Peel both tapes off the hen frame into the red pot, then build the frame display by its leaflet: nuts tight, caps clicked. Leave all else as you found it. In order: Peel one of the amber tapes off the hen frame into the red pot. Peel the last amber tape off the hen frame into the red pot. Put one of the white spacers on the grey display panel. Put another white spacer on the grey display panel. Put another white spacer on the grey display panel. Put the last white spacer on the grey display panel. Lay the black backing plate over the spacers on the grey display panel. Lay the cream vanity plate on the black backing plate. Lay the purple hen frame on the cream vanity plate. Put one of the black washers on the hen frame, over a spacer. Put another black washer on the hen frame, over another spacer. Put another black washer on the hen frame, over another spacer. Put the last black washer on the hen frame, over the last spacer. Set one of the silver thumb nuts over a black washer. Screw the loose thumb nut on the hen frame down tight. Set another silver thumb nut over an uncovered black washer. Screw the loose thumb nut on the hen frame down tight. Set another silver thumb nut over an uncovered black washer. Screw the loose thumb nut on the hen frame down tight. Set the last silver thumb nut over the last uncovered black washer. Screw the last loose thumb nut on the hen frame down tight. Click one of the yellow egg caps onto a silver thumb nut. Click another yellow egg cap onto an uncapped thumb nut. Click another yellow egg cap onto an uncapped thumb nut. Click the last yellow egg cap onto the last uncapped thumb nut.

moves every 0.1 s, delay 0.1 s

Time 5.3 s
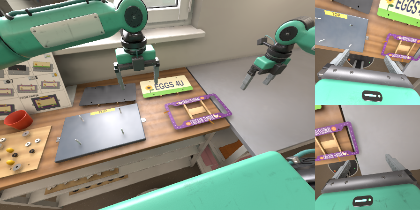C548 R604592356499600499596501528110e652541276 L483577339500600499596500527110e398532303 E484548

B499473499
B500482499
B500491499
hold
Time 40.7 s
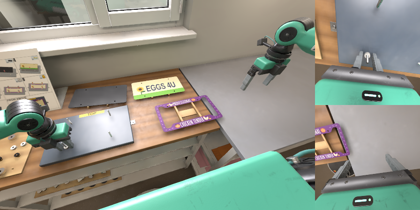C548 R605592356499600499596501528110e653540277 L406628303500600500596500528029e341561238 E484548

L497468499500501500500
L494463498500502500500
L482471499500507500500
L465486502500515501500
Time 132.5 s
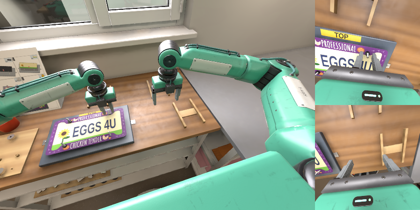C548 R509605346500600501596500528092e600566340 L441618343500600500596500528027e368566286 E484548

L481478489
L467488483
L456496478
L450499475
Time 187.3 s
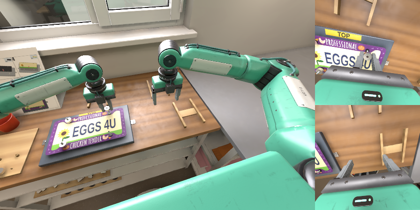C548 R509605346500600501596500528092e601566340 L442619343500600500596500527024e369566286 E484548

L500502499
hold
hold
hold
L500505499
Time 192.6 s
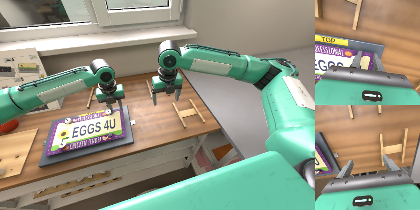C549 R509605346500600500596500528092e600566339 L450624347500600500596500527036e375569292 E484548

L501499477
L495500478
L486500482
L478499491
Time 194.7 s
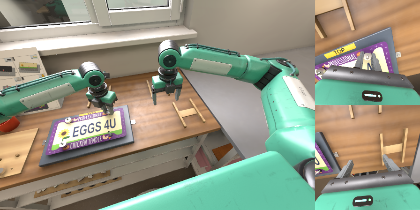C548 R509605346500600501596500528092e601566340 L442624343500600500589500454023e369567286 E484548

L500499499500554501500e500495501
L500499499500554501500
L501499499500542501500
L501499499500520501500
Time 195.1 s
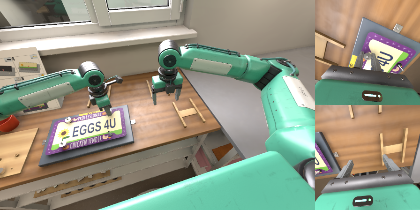C548 R509605346500600501596500528092e601566340 L441623343500600500536500407023e368565286 E484548

hold
hold
L501499499500520500500
L501499499500539500500e502496502
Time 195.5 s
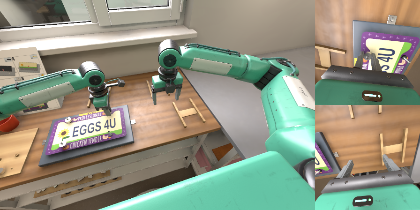C548 R509605346500600501596499528092e601566340 L441623343499600500515500401023e369565286 E484548

L501499499500545500500
L501499499500546500500
L500499499500548501500
L500499499500545501500e502496502
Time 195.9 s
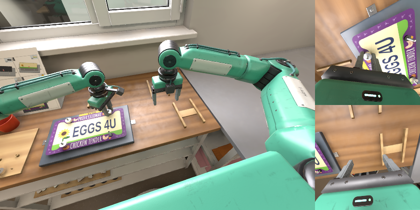C548 R509605346500600501596500528092e601566340 L442624343500600500450499413025e369564287 E484548

L500499499500527500500
L500499499500509500500
hold
hold
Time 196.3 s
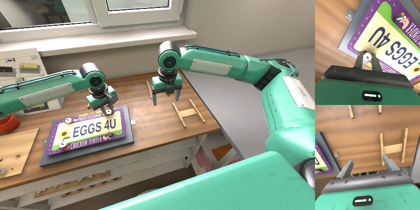C548 R509606346500600501596500528092e601567340 L442624343499600500425499434024e369564287 E484548

L500499499501501500513
hold
L500499499500500500500
hold
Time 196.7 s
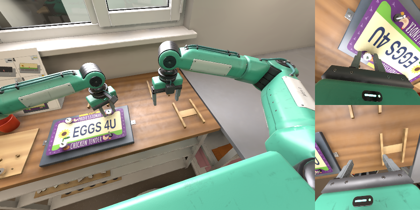C548 R509606346500600501596500528092e601566340 L442624343499600500424500435037e369564287 E484548

L500492499
L500480499
L496474496500497500500
L488478489500492500500
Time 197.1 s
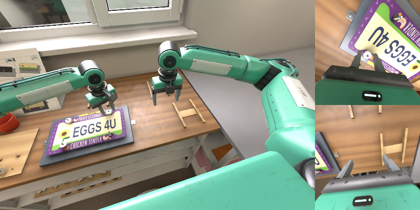C548 R509606346500600501596500528092e601566340 L441619343499600500425499434037e368561286 E484548

L477485482500486499500
L466494474500480499500
L460499469500476500500e470499462
L459500468500475500500e471497459
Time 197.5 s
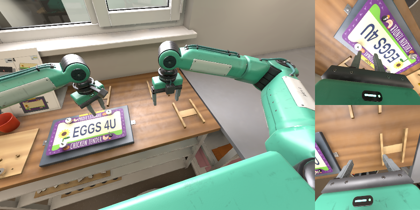C548 R509606346500600500596500528092e601567340 L430614334500600500443500418037e357559273 E484548

L460499468500475500500
L460498469499475500500
L460499469499474500500
L460500468500475500500
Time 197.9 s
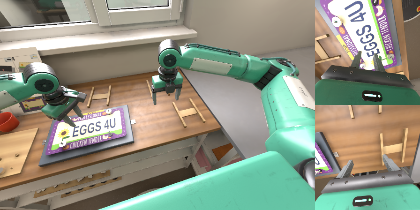C548 R509605346500600501596500528092e601566340 L412613321500600500480500402037e345558252 E484548

L460500468500475500500
L460499469500475500500
L460499469500475500500e491497451
L460500469499475500500e493496450
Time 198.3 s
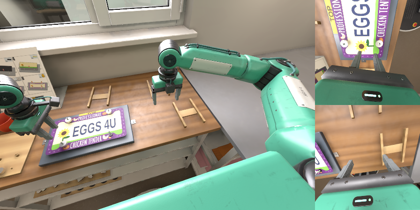C548 R509605346500600501596499528092e601566340 L394613307500600500519501402037e339558228 E484548

L460500468499475500500
L461499468500475500500
L460499469500475500500
L460499469500475500500
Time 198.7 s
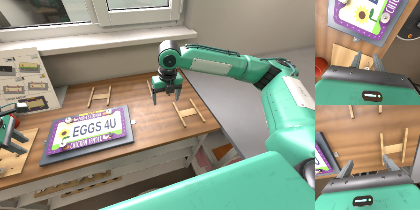C548 R509605346500600501596499528092e601566340 L376613293500600500555500416037e339558205 E484548

L462503471500475500500
L467510473500477500500
L475517480500483500500
L487519490
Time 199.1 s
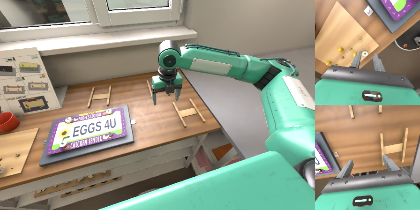C548 R509605346500600501596499528092e601566340 L359617281500600500581500441037e342558189 E484548

L496517496
L500511498
L501504499
hold
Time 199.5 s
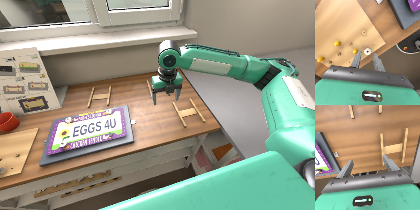C548 R509605346500600501596499528092e601566340 L357623279500600500583500444037e342558188 E484548

L502499500500499500500
hold
hold
L501507500
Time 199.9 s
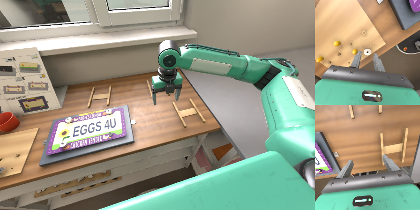C548 R509605346500600501596499528092e601566340 L357623280500600500583500445037e342558188 E484548

L501514500500501500500
L502515501
L502512501
L501507500500500501500
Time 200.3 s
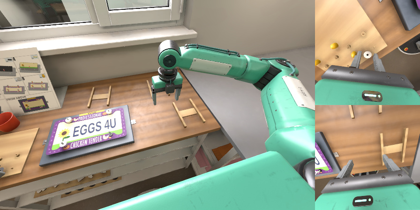C548 R509605346500600501596499528092e601566340 L357629280500600500583500444037e342558190 E484548

L501503500
L501502500
hold
hold
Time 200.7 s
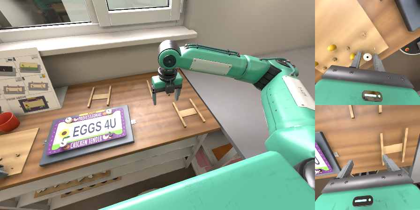C548 R509605346500600501596499528092e600566341 L357631280500600499583500444037e342559191 E484548

L501500500500500500479
L501497500
L501486499501497500500
L502473499501494500500
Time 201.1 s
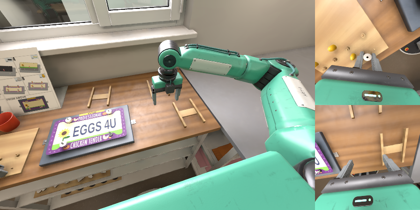C548 R509605346501600500596499528092e601566340 L358628280500600499584500445024e342558190 E484548

L510464502500491500500
L520461506500488500500
L532471512500487500500
L543485515500487500500
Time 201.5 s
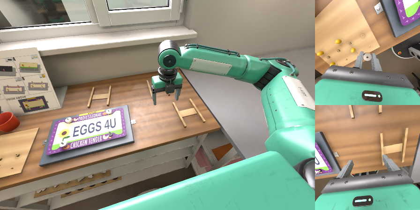C548 R509605346500600501596499528092e601566341 L366614283500600500592500460024e341558194 E484548

Re499500501 L547494517499488500500e493500539
L548498518500489500500
L548498518500490500500
L549500516500489499500
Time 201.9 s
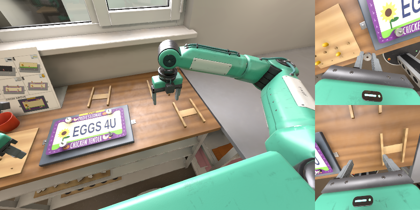C548 R509605346501600501596499528092e601566340 L386612291499600499597501477024e339558212 E484548

L548499517500489499500
L548499517500489499500
L548499517500489500500e508499556
L548499517501490500500e512497556
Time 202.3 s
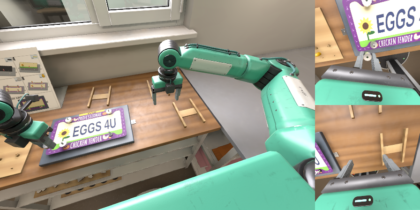C548 R509605346501600501596499528092e601566340 L407613299499600499600500494024e341559235 E484548

L548499517501489499500
L548499517500489499500
L547499517500489500500
L547499517500489500500
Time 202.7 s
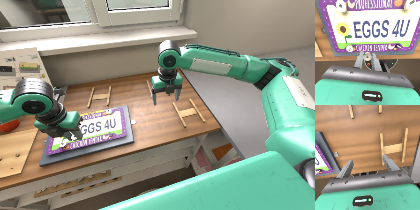C548 R509605346500600501596499528092e601566340 L426613306500600499600500508024e346559254 E484548

L547499517501490499500
L544500515501491499500e529498543
L534502511500492500500
L522504507500494500500
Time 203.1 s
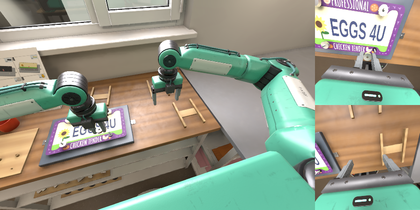C548 R509605346500600501596499528092e600566340 L447613313499600499597501525024e361558279 E484548

L511505503
L504504501
L501502500
hold
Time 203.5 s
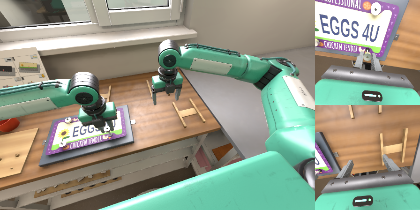C548 R509605346500600501596499528092e601566340 L450615315500600499596500527024e364559282 E484548

hold
hold
L499504499
L498508499
L499508499
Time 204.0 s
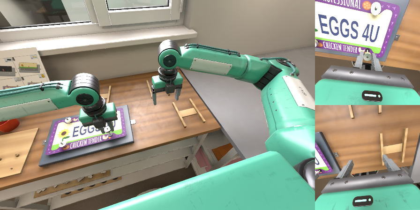C548 R509605346500600501596500528092e600566340 L450617315500600499596500527024e363561281 E484548

L500506499
hold
hold
hold
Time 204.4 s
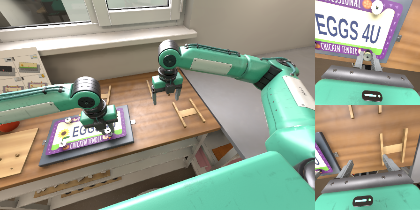C548 R509605346500600501596500528092e601566340 L450619315500600499596500527024e363562281 E484548

L500505499
L500510499
L500510499
L500506499
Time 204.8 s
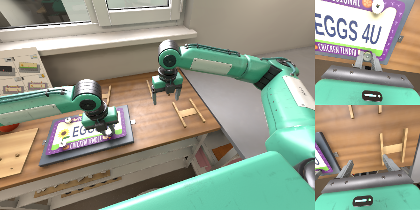C548 R509605346500600501596500528092e601566340 L450622315500600499596500527024e363564281 E484548

hold
hold
L499501499500500500512
hold
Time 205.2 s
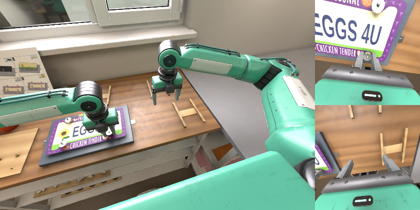C548 R509605346500600501596500528092e600566340 L450623315500600499596500527028e363564281 E484548

hold
hold
L502498504
L505498512
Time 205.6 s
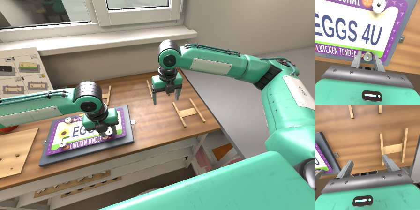C548 R509605346500600501596500528092e601566340 L450623315500600499596500527036e363564281 E484548

L508499516
L512500513
L518499506
L520499497
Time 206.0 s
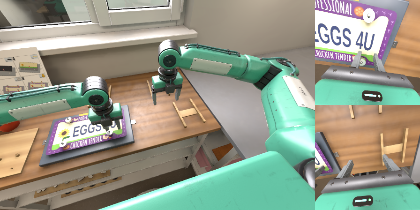C549 R509605346500600500596499528092e601566340 L454623321500600499596500527037e369564287 E484548

L516499489
L511499481
L504499477
L498499478
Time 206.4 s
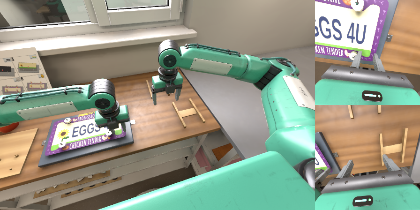C549 R509605346500600501596500528092e600566340 L459623316500600500596500526035e370565288 E484548

L492499482e491497492
L483499488
L479499498500499501500
L482499507
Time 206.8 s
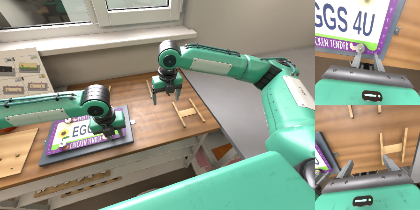C548 R509605346500600501596500528092e600566340 L455623311501600499596499527036e366565285 E484548

L487499516
L493499520
L499499517
L506499514
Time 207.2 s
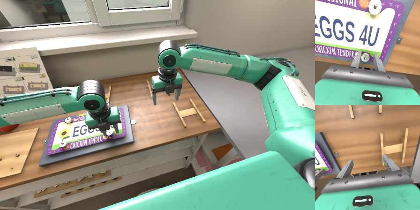C548 R509605346500600500596499528092e601566340 L451623318500600499596500527037e366564283 E484548

L513498510
L520498505
L519498495
L513499486
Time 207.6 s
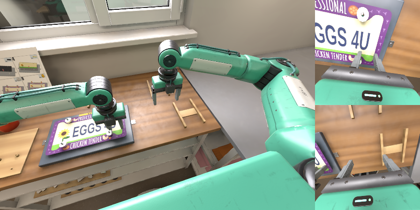C549 R509605346500600500596500528092e600566339 L457623321500600500596500527036e370565288 E484548

L508499479
L503499476
L497499480
L488499484e490498490
